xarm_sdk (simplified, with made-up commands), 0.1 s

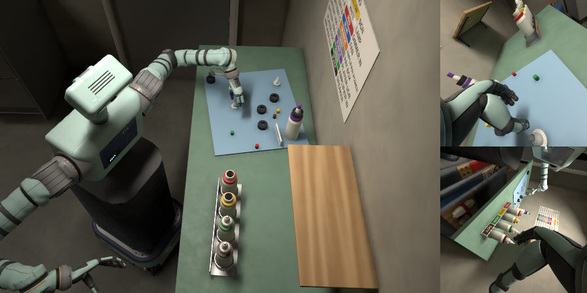R 405 -376 247, 84 9 -53, -11 99 0, 81, tips 13 -10 103, 18 89 104, 3 90 105. L 300 512 95, 1 -1 -100, -90 43 -1, 38, tips 13 -14 105, 20 -65 105, 6 -64 105. Base. Camera 792 -420 1306, -29 47 -83, 85 53 0
right.set_servo_cartesian([405.5, -376.5, 247.4, -179.9, 58.1, -173.9])
right.set_gripper_position(850)
right.move_thumb(12.7, -10.4, 103.3)
right.move_index(17.8, 89.0, 104.3)
right.move_middle(3.4, 89.7, 105.3)
left.set_servo_cartesian([300.2, 512.2, 94.7, -179.5, -0.1, -115.5])
left.set_gripper_position(403)
left.move_thumb(13.1, -13.7, 104.8)
left.move_index(19.6, -64.7, 105.1)
left.move_middle(5.7, -64.4, 105.1)
base.move(0.0, 0.0, 0.0)

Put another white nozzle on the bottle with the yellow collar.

right.set_servo_cartesian([405.3, -376.4, 247.4, -179.9, 58.0, -173.9])
right.move_thumb(12.6, -10.3, 103.3)
right.move_middle(3.4, 89.6, 105.3)
left.set_servo_cartesian([284.2, 540.2, 87.7, -180.1, 0.3, -110.0])
left.set_gripper_position(404)
left.move_thumb(13.2, -13.7, 104.9)
left.move_index(19.4, -64.3, 105.8)
